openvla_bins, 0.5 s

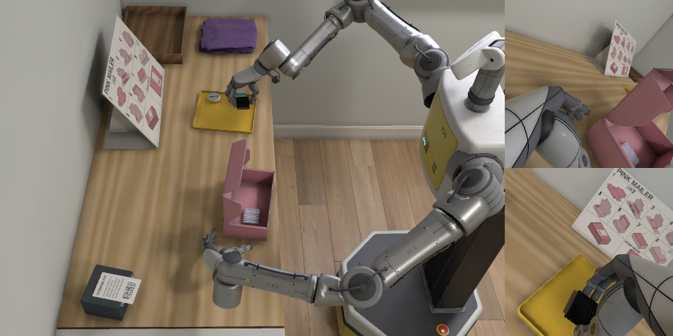R -34 -239 2081, -3 65 76, -100 3 -7, 43, tips 14 21 134, 25 80 135, 7 81 135, -11 80 132. L -65 214 1718, 46 -32 83, 88 26 -39, 103, tips 9 8 134, 25 -111 135, 6 -111 135, -12 -111 132. Base. Camera 2292, 3 -65 -76

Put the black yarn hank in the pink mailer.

174 190 55 128 135 137 70 128 128 128 128 129 129 128 128 128 128 128 128 128 128 128 128 128 128 252 128 128 128 128 128 128 128 128 128 128 128 128 128 128 128
